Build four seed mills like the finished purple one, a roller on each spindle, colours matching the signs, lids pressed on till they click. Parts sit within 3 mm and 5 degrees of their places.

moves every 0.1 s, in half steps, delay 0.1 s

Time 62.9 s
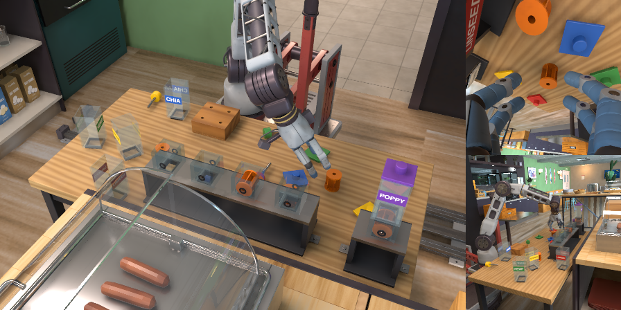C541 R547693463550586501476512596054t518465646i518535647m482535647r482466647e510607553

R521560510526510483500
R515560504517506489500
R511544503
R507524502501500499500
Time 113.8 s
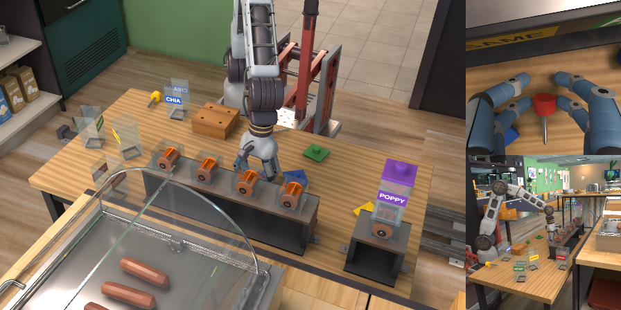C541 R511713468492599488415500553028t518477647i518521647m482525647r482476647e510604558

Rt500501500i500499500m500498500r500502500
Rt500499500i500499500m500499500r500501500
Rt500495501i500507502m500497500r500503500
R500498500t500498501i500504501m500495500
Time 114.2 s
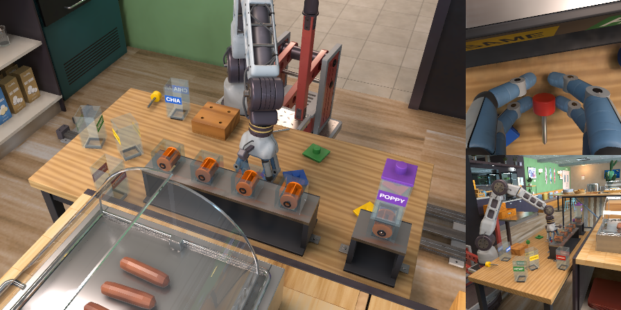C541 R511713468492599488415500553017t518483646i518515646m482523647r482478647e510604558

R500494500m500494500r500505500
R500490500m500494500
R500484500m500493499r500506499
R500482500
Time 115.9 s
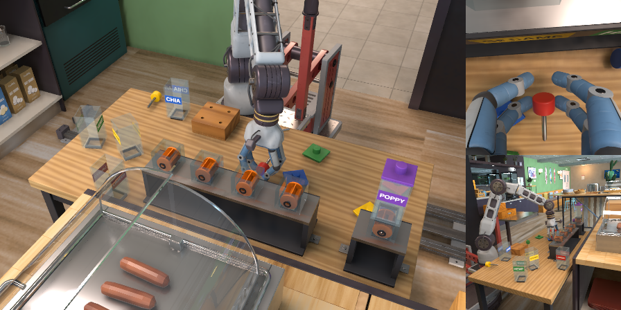C541 R515704467493599489409498542022t518481647i518519647m482521647r482479647e511603561

R516492496506458503500r500513495
R514492497506458503500m500487496r500514495
R513492499506458503500
R513492499504460501500m500486495r500514495
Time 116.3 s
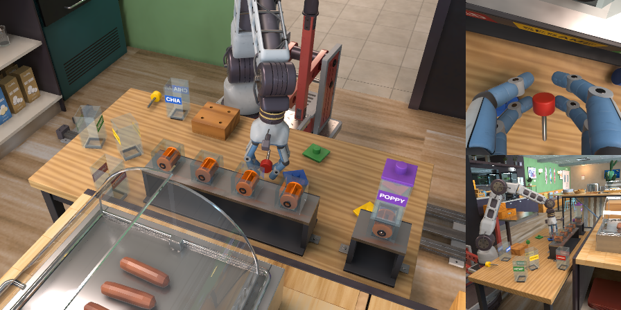C541 R518702467494599490401495514022t518481647i518519647m482521647r482479647e511604560

R513492499506460500500
R513492499504458501500r500515495
R511494497506458503500m500485495
R511492500506458503500r500516495
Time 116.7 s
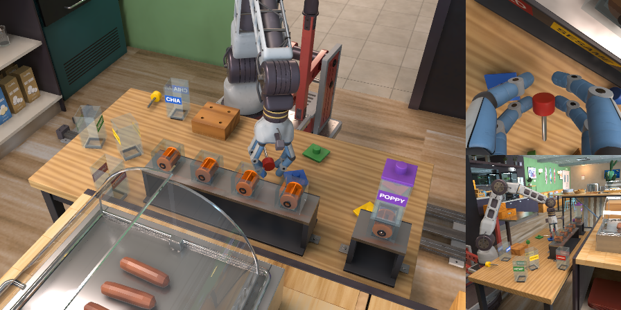C541 R520700467495600492401494485022t518481647i518519647m482521647r482479647e512604560

R511492497506458500500
R513490499504458499500m500484495r500516494
R513492499504460501500r500517494
R513492499504460501500
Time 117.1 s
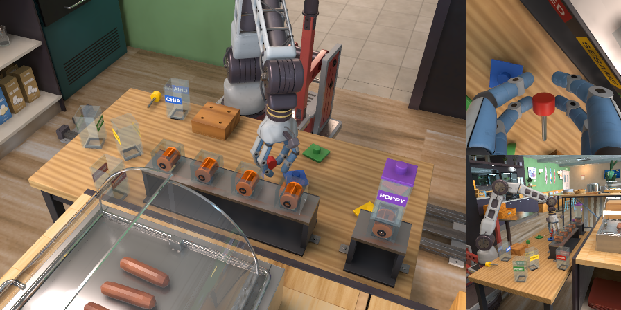C541 R523699467497600495412495453022t518481647i518519647m482521647r482479647e513604559

R511492497504458501500m500483494
R511492497504458499500r500518494
R513492499503458500500m500482494
R513494499503460500500
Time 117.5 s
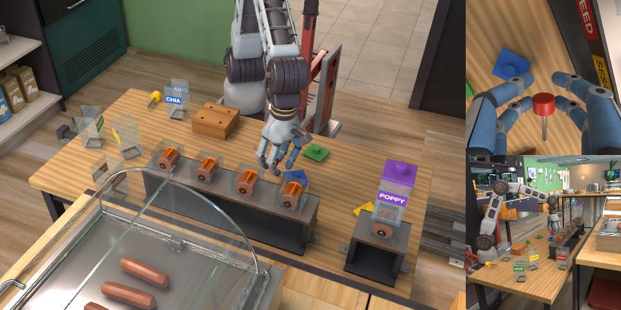C541 R525697466497600496427495432022t518481647i518519647m482521647r482479647e513605558

R513492499506460500500r500519493
R511492497506458500500m500481494
R511492497504458499500
R511492500503458500500m500481493r500520493
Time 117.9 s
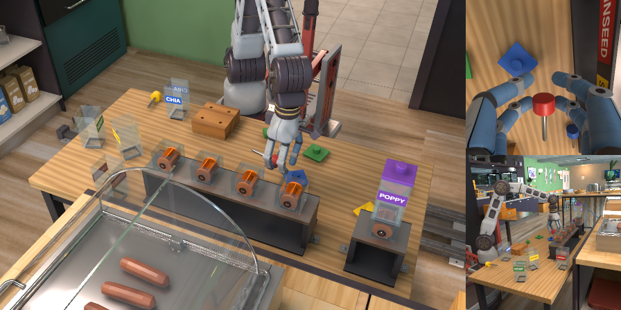C541 R528696466498600499449498414022t518481647i518519647m482521647r482479647e514605557

R513492499501458499500
R513492499503458497500m500480493
R511494497504460499500r500521493
R513494499504460499500r500521492
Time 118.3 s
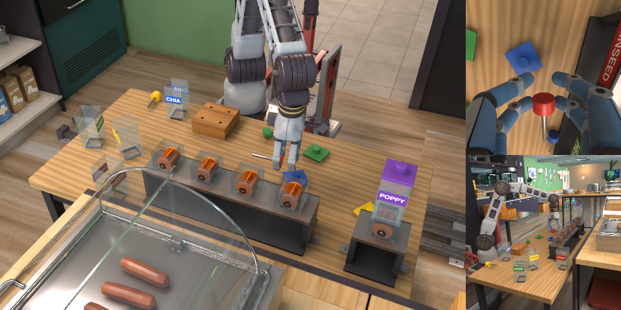C541 R530694466500600500477500403022t518481647i518519647m482521647r482479647e515606556

R513492499501458499500m500479492
R513492499503458497500r500522492
R513492499503458497500
R511492497503460497500
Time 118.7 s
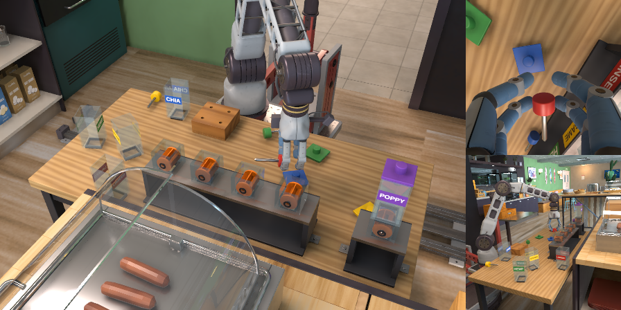C541 R533693466500600502506502400022t518481647i518519647m482521647r482479647e515606555

R510492499503458497500m500478492r500523491
R511494497503458497500
R513492499501458499500m500478491
R513490499501460499500m500477491
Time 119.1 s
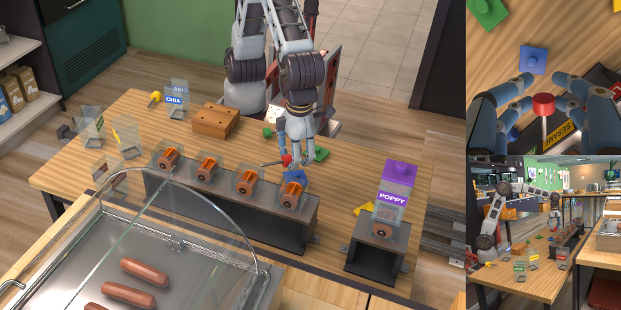C541 R535691465502600504534503406022t518481647i518519647m482521647r482479647e516607553

R513492499503460497500r500524491
R511494497501458496500
R513492499501458496500r500524490
R513492499501458496500m500476491
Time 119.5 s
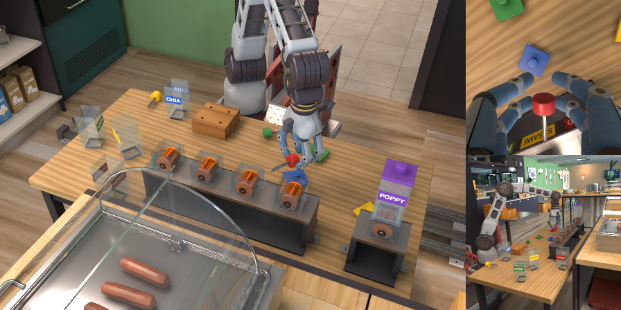C541 R538690465502600506560503420022t518481647i518519647m482521647r482479647e517608552

R514492497501458496500m500476490r500525490
R516490499501460496500
R520486497501460496500m500475490
R524484496501462496500r500526489
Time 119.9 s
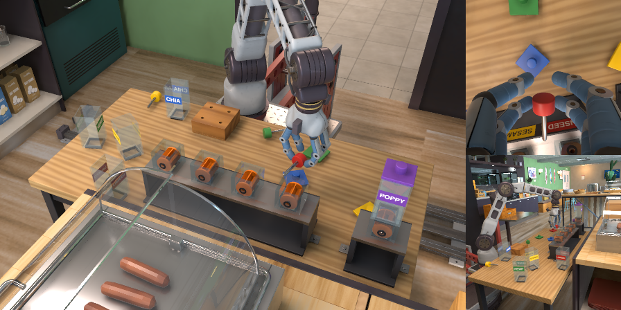C541 R541688465503600507581502441022t518481647i518519647m482521647r482479647e518608551

R521486490501470496500
R509494483501484499500
R499502482
Rm500474489r500527489
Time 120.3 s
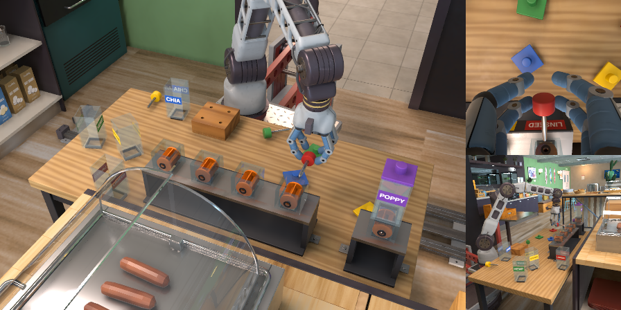C541 R545685463504600509591500459022t518481647i518519647m482521647r482479647e519610549

hold
Rr500527488
Rm500473489
R499500499
R495502489r500528488
R489506480
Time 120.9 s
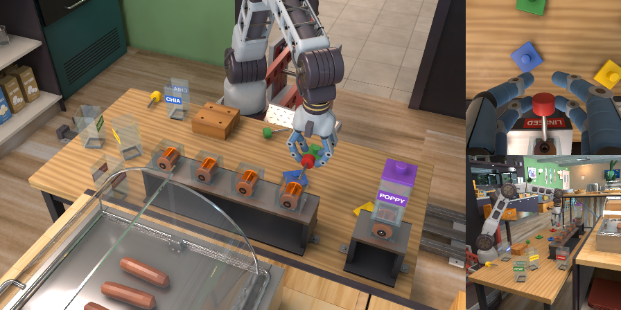C541 R544686462504600509591501459022t518481647i518519647m482521647r482479647e520611547

R488506479m500472488
R492502483r500528487
R495500486
R495500489r500529487
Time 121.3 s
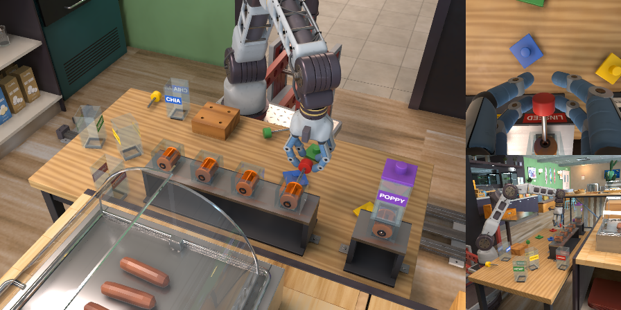C541 R542687458504599509591501459022t518481647i518519647m482521647r482479647e519613544

R495500489m500471488
R496500490m500471487
hold
hold
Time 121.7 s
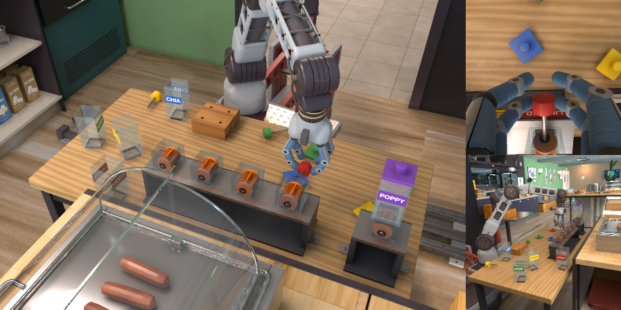C541 R541687455504599509591501459022t518481647i518519647m482521647r482480647e519614542

Rm500470487r500530486
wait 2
R496502493
R490502481m500469486
R486502472r500531486
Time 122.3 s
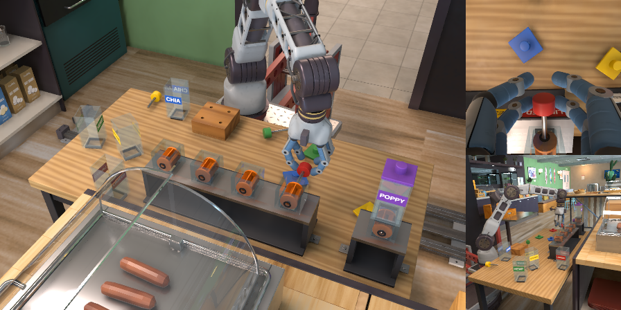C541 R541687455504600509591500459022t518481647i518519647m482521647r482480647e519614542

R485500467
R484500466r500531485
R485500467
R489500472m500468485
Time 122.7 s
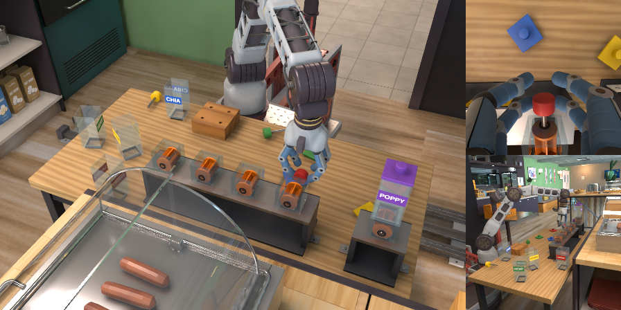C541 R538687449504599509591501459022t518481647i518519647m482521647r482480647e518618536

R490500479r500532485
R490500481
R493500484
hold
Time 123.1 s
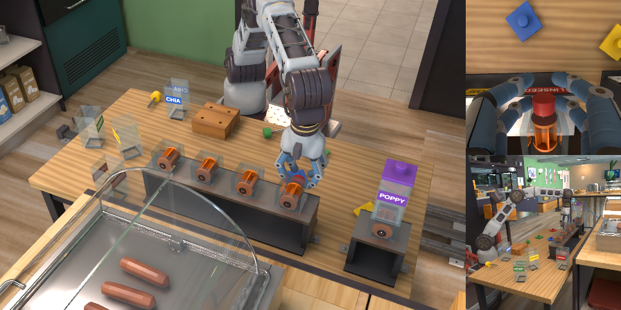C541 R536687444504599509591500459022t518481647i518519647m482521647r482480647e518622532

Rm500467485
R499500499
Rm500467484r500533484
hold
Rt500497500i500504500m500470485r500530485
Rt500493500i500507500m500474487r500526487
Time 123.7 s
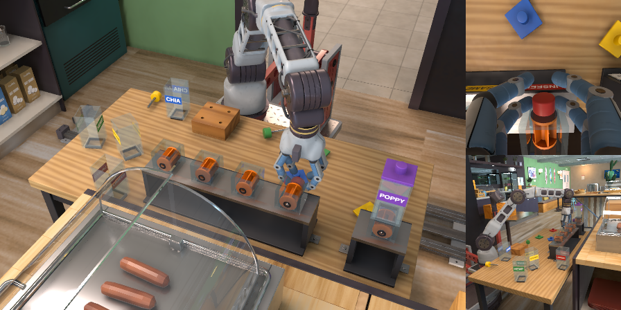C541 R535687443504599509591500459022t518481647i518519647m482521647r482480647e518622531

Rt500490500i500510500m500478488r500522488
Rt500489500i500511500m500483490r500517490
Rt500490500i500511500m500488493r500512492
Rm500491494r500509494
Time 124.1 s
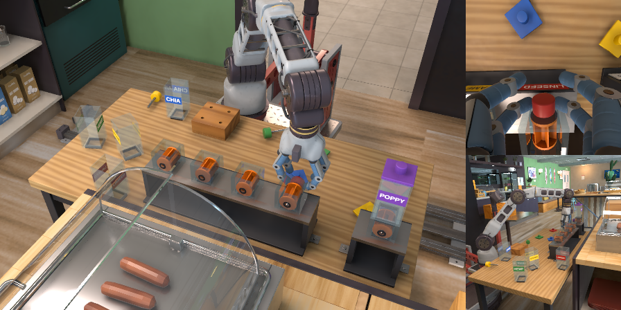C541 R535687443504600509591500459045t518469647i518530647m482521644r482479644e518623531

Rm500493496r500507496
Rm500496498r500504498
Rm500498499r500502499
Rm500501501r500499500
Rm500503501r500497501
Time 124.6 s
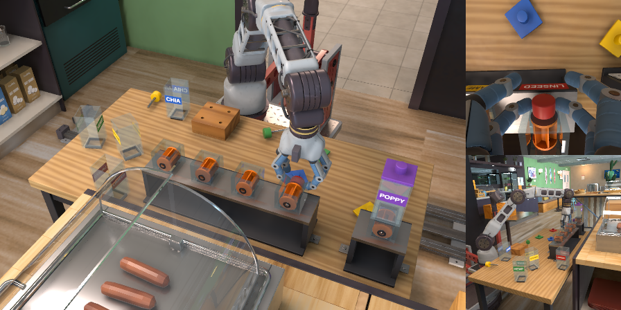C541 R535687443504600509591500459055t518465647i518535647m482522643r482478643e518623531

Rm500505502r500495502
Rm500508502r500492503
Rm500510503r500490503
Rm500508502r500492502
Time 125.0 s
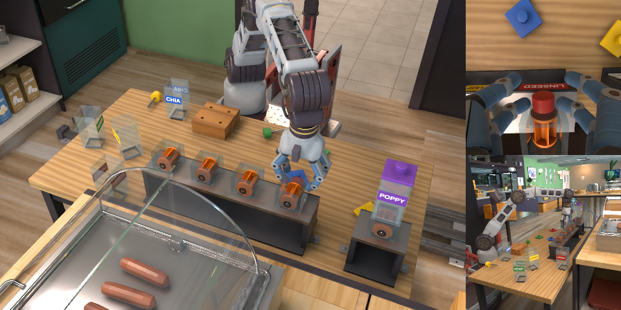C541 R535687443504600509591500459055t518465647i518535647m482527645r482473645e518623531

Rm500505501
hold
hold
R510484521r500499500
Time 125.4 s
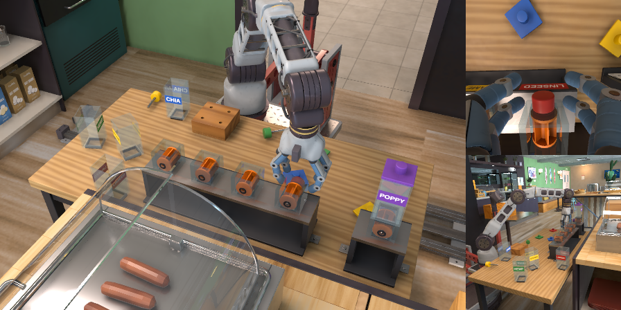C541 R535687443504600509591500459055t518465647i518535647m482535647r482465647e518623531

R516470540
R512464553
R494478554500498500500t500501500i500499500m500499500r500501500
R468486565
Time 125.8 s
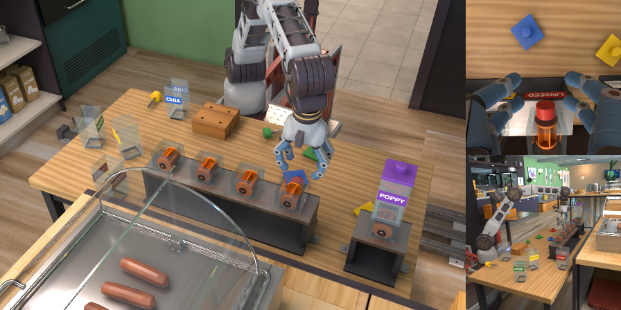C541 R537682450504600509591500459055t518464647i518535647m482535647r482465647e518618537

R444494574t500502500i500498500r500502500
R431496584500498500500t500504499i500495499m500495499r500505499
R425496589t500502500i500499500m500499500r500501500
R424496591499496501500t500503500i500496500m500496500r500504500
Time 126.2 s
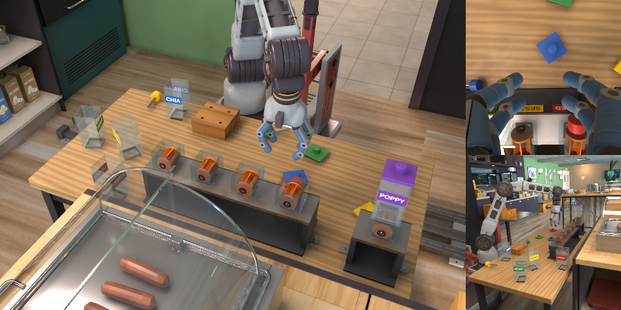C541 R526680466504600508592500460049t518467646i518532646m482532646r482468646e513608552

R424496591499496501500t500501500i500499500m500500501r500500501
R427496591497496500500
R425496589499496501500m500499500r500501500
R425496589499494501500m500499500r500501500
